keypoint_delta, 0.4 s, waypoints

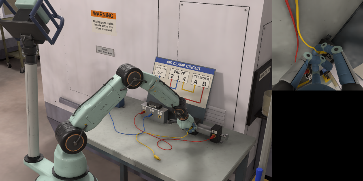R 296 913 1508, 33 85 42, 53 -53 66, 15, tips 0 28 101, 8 -4 139, -7 -5 138. Base. Camera 958, 0 40 92, 100 1 0

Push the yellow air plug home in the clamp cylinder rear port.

R505498504495503496501497504t500500501i480499488m521500488 B500500500
